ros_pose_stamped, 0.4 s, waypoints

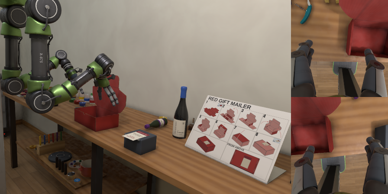R 438 -174 195, 34 1 -94, 3 -100 0, 126, tips 0 -75 145, 12 74 146, -12 74 147. L 428 183 195, 34 1 -94, 2 -100 0, 126, tips 0 75 146, 12 -74 146, -12 -74 146. Base. Camera -256 -1222 463, 67 72 -19, 74 -67 7
right_pose: {position: {x: 0.4375, y: -0.1739, z: 0.1950}, orientation: {x: -0.985, y: -0.013, z: -0.174, w: 0.002}}
right_gripper: {position: 0.1261}
right_thumb: {thumb_x: 0.0000, thumb_y: -0.0751, thumb_z: 0.1455}
right_index: {index_x: 0.0115, index_y: 0.0739, index_z: 0.1463}
right_middle: {middle_x: -0.0115, middle_y: 0.0739, middle_z: 0.1468}
left_pose: {position: {x: 0.4283, y: 0.1831, z: 0.1952}, orientation: {x: -0.985, y: -0.011, z: -0.172, w: 0.002}}
left_gripper: {position: 0.1261}
left_thumb: {thumb_x: 0.0000, thumb_y: 0.0753, thumb_z: 0.1455}
left_index: {index_x: 0.0115, index_y: -0.0738, index_z: 0.1464}
left_middle: {middle_x: -0.0115, middle_y: -0.0742, middle_z: 0.1464}
base: {forward: 0.0000, left: 0.0000, turn_left: 0.000}

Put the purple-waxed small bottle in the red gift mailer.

right_pose: {position: {x: 0.4383, y: -0.1743, z: 0.1785}, orientation: {x: -0.984, y: -0.013, z: -0.180, w: 0.004}}
right_thumb: {thumb_x: 0.0000, thumb_y: -0.0748, thumb_z: 0.1454}
right_index: {index_x: 0.0115, index_y: 0.0743, index_z: 0.1461}
right_middle: {middle_x: -0.0115, middle_y: 0.0741, middle_z: 0.1465}
left_pose: {position: {x: 0.4294, y: 0.1831, z: 0.1785}, orientation: {x: -0.984, y: -0.011, z: -0.177, w: 0.002}}
left_thumb: {thumb_x: 0.0000, thumb_y: 0.0747, thumb_z: 0.1454}
left_index: {index_x: 0.0115, index_y: -0.0733, index_z: 0.1471}
left_middle: {middle_x: -0.0115, middle_y: -0.0736, middle_z: 0.1470}
base: {forward: 0.0000, left: 0.0000, turn_left: -0.001}
